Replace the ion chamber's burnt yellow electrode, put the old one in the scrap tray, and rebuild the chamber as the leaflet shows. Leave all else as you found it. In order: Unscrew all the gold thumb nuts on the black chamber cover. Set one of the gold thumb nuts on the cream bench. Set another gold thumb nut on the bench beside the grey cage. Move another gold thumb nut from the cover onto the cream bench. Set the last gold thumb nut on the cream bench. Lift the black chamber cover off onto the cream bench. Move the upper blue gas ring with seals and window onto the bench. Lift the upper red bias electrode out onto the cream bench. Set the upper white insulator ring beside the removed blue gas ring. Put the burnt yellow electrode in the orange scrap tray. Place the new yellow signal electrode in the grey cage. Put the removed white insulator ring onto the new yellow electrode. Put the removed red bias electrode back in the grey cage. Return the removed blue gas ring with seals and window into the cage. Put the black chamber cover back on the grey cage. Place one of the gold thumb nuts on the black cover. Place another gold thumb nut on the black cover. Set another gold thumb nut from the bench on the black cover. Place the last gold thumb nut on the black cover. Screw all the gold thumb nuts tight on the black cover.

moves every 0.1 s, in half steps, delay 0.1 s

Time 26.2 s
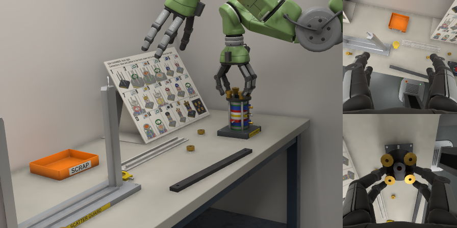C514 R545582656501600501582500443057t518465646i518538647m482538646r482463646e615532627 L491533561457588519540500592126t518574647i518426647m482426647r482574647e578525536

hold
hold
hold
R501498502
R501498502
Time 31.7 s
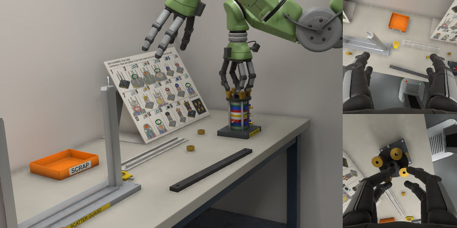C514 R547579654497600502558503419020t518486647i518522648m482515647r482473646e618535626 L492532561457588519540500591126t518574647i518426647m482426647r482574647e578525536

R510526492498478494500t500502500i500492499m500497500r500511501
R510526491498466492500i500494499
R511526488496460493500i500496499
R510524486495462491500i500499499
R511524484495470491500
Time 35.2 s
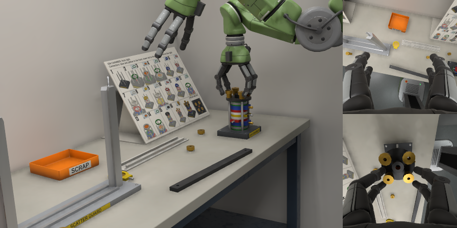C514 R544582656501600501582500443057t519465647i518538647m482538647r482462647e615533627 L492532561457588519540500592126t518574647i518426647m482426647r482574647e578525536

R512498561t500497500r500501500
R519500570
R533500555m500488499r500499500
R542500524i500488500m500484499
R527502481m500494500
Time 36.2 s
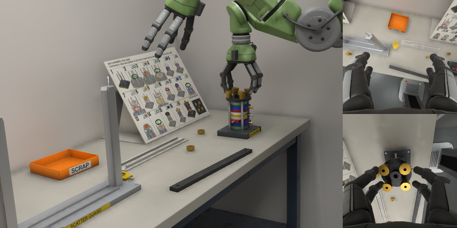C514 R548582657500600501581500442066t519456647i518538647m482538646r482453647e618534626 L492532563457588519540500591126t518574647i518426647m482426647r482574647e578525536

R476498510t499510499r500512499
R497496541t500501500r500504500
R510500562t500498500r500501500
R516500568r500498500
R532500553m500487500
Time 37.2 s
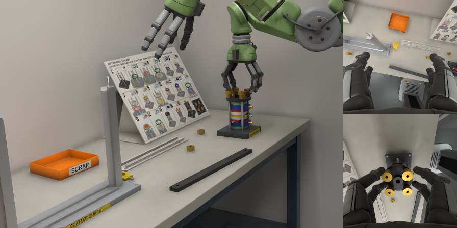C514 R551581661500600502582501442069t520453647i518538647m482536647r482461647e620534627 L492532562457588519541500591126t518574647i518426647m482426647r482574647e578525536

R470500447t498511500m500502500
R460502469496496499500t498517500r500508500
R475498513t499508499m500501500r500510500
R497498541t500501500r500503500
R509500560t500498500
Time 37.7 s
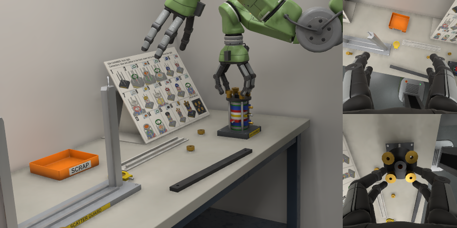C514 R545581658500600500582500443058t518465646i518538647m482541647r482463647e614533628 L491533560457588519540500592126t518574647i518426647m482426647r482574647e578525536

R518500568
R534500554m500488500
R542500524t500499500i500488500m500484500
R527502481m500494500
R505498452i500498500m500498500
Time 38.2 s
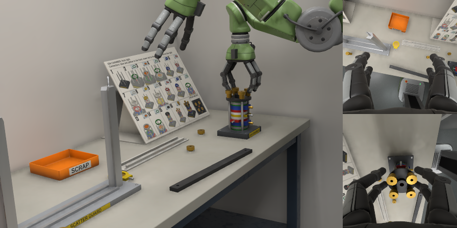C514 R552582666500600500582500443060t518462647i518538647m482537647r482462647e619534629 L492532562457588519540500591126t518574647i518426647m482426647r482574647e578525536

R494496437m500501500
R486498431
R470500447t498511500
R460502467t498517500m500501500
R476498510t500508500r500510500
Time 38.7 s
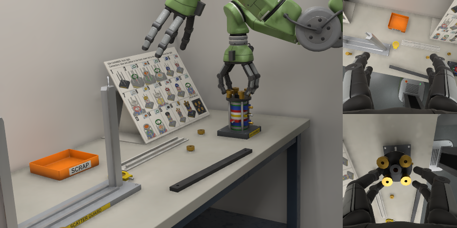C514 R546582655500600500582500443059t518462647i518538647m482537647r482460647e616534627 L492532562457588519540500591126t518574647i518426647m482426647r482574647e578525536

R497498541t500501500r500503500
R510500562t500498500
R517500570r500499500
R534500552t500498500i500498500m500488500
R541500522i500488500m500484500
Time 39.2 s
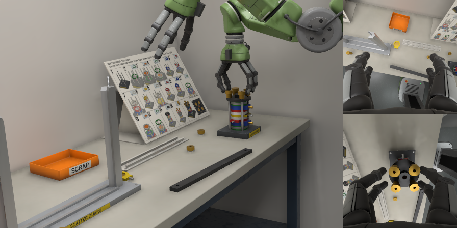C514 R549581667500600500582500443065t518463647i518544647m482542647r482462647e615533631 L492532561457588519540500591126t518574647i518426647m482426647r482574647e578525536

R527502481i500492500m500494500
R506498454i500498500m500498500
R494496437m500501500
R488498430i500501500
R472500446t498511499
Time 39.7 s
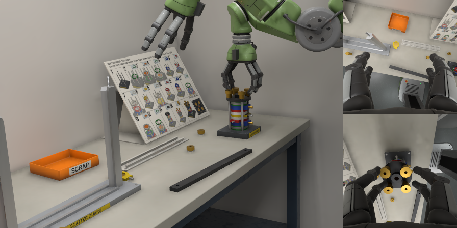C514 R550581659499600502581502442072t520449647i518537647m482537647r482453647e620534626 L492532563457588519541500591126t518574647i518426647m482426647r482574647e578525536

R461504471t498516499m500501500r500510500
R475498514r500511500
R497498543t500501500r500504500
R510500562t500498501r500501500
R516500568r500499500
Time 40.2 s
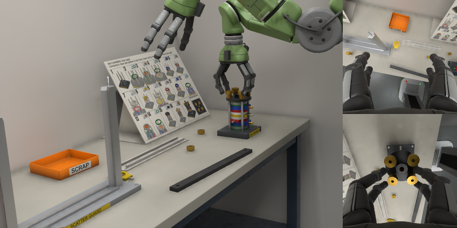C514 R545581661500600499582499443060t518464646i518540647m482549647r482463647e614533630 L491533560457588519540499592126t518574647i518426647m482426647r482574647e578525536

R532500553m500487500
R544500524i500488500m500484500
R530502482i500491500m500494500
R506498454i500497500m500498500
R493496435i500500499m500501500
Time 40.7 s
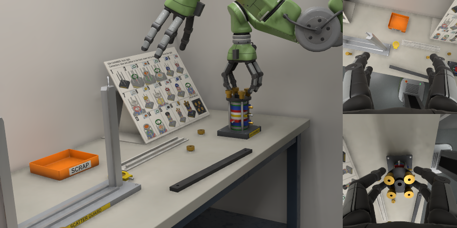C514 R552582664499600501582501443061t518460647i518537647m482536647r482462647e619534628 L492532562457588519540500591126t518574647i518426647m482426647r482574647e578525536

R488498430i500501500
R470500447t499511499
R460502469t498517499m500501500r500509500
R475498513t500508499r500510499
R497498543t500501500r500503500
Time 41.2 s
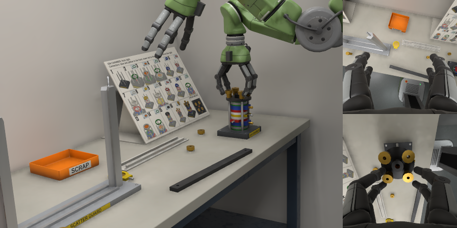C514 R544581656500600501582500443058t518465646i518538647m482537647r482462647e615533627 L492532561457588519540500592126t518574647i518426647m482426647r482574647e578525536

R510500562t500498500
R515500566r500499500
R529502545t500498500m500489500
R536502513i500487500m500486500
R526502496i500490499m500496500
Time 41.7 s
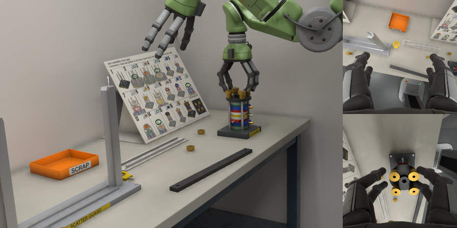C514 R551582667500600500582500443062t518462646i518540647m482538647r482462646e617533630 L492532562457588519541500591126t518574647i518426647m482426647r482574647e578525536

R510498492i500497500m500499500
Ri500501500m500501500
hold
Rm500501500
Rm500501500
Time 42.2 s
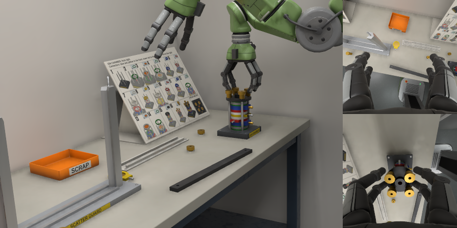C514 R551581666500600500582500443060t518462646i518538647m482537647r482462646e618534630 L492532561457588519540500591126t518574647i518426647m482426647r482574647e578525536

R500500500
R501502496
R500502494
hold
hold
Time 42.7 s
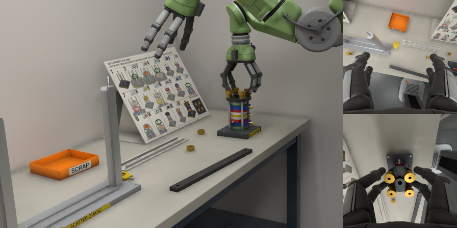C514 R551582665500600500582500443060t518462646i518538647m482538647r482462646e618534629 L492532562457588519540500591126t518574647i518426647m482426647r482574647e578525536

hold
R502480499500502500500
R501458497500506500500t500503500i500497500m500497500r500503500
R495446478500516500500t500508500i500492500m500492500r500508500
R490446457500528500500t500512500i500488500m500488500r500512500
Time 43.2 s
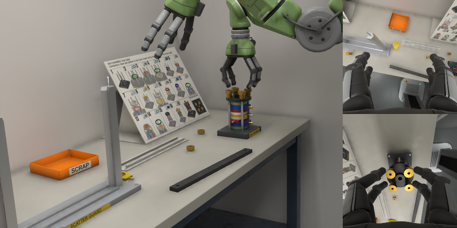C514 R550575663499600500579501438055t518465646i518536647m482535647r482464646e617531629 L492532562457588519540500591126t518574647i518426647m482426647r482574647e578525536

R482474439500532500500t500503499i500495499m500495499r500505499
R480510433499532498500t500516495i500477493m500477493r500523493
R486530450497526499500t500503500i500497500m500497500r500503500
R492532475498518501500t500508499i500488498m500488498r500512498
R499522492t500519494i500474489m500474489r500526490
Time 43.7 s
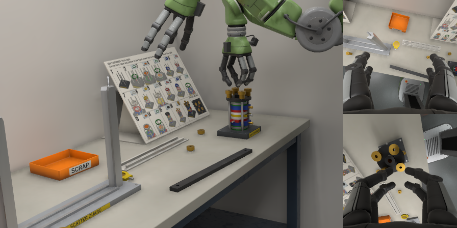C514 R546576650500600500560500420027t518477645i518520645m482520645r482480645e616534625 L492533561457588519540500591126t518574647i518426647m482426647r482574647e578525536

R502506499501502502500t500498502i500505502m500505502r500495502
hold
R504500499500500500500r500482506
R502498499i500509502
hold
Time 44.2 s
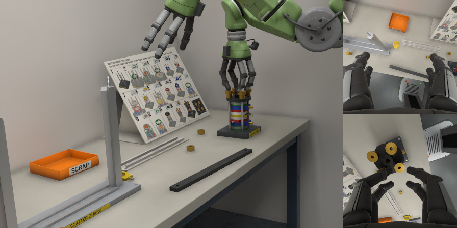C514 R546577650500600500560500420033t518476647i518524647m482524647r482476647e616534625 L492532561457588519540500591126t518574647i518426647m482426647r482574647e578525536

R503500501t500501500i500499500m500499500r500501500
R503508501t500506498i500493498m500493498r500507498
R503514501t500502500i500498500m500498500r500502500
R503516501
R504518501
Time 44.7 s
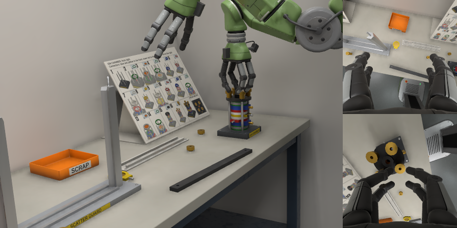C514 R546580650500600500560500420028t518478647i518522646m482521646r482479646e617535625 L492532561457588519540500591126t518574647i518426647m482426647r482574647e578525536

R504512499
R502504499t500504500i500497500m500497500r500503500
Rt500506500i500492500m500492500r500508500
R502502499t500506500i500490500m500495500r500505500
Rt500506500i500495500m500495500r500505500
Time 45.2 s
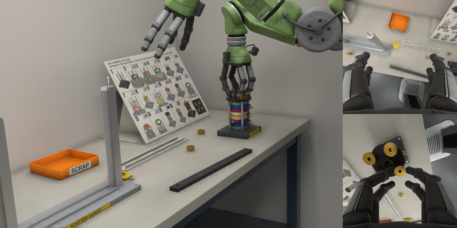C514 R546582650500600500560500420020t518482647i518518647m482517647r482483647e617536625 L492532561457588519540500591126t518574647i518426647m482426647r482574647e578525536

R502500499498498501500t500502500i500498500
R504500499498484501500t500508497i500490496m500491497r500509497
R505500496500470500500t500513494i500481492m500484493r500516493
R507500496500464500500t500517492i500475488m500479490r500521490
R507498496500464500500m500485492r500515492
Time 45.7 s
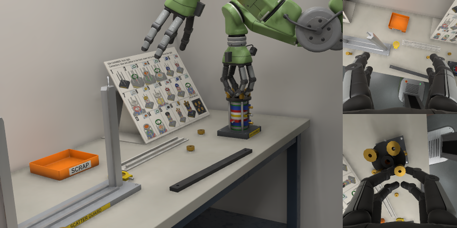C514 R547582650500600500573500432018t518484647i518517647m482506643r482494643e618536625 L492533562457588519540500591126t518574647i518426647m482426647r482574647e578525536

R505496496500472500500t500517493i500474489m500487494r500513494
R505496496500480500500
hold
R502496499
R502492499
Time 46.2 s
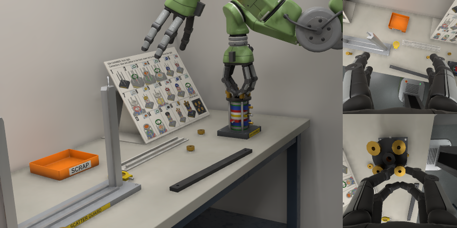C514 R547581649500600500583500444017t518484647i518517647m482506643r482495643e618535624 L492532561457588519540500591126t518574647i518426647m482426647r482574647e578525536

R503488501
R503482501
R502478499
R502484499
R502492499
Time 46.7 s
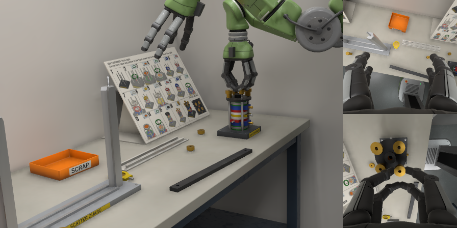C514 R547577649500600500583500444017t518484647i518517647m482506643r482495643e618534625 L492532561457588519540500591126t518574647i518426647m482426647r482574647e578525536

hold
hold
R507488515500496500500
R511478532500494500500
R515478558500494500500
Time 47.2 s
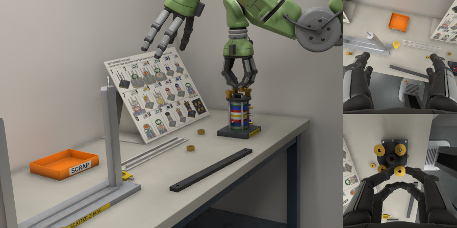C514 R548575653500600500584500446017t518484647i518517647m482506643r482495643e618532626 L492533561457588519540500591126t518574647i518426647m482426647r482574647e578525536

R518484580500492500500
R520498592500490500500
R522512594502490499500
R521528590502490499500
R519540584503490501500
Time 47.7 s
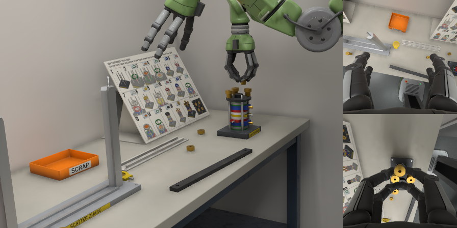C514 R553576677500600499589499454017t518484647i518517647m482506643r482495643e615530635 L492532562457588519540500591126t518574647i518426647m482426647r482574647e578525536

R519554576503490501500
R517566564503490501500
R511578547503490501500
R508588531503490501500
R505592515503490501500
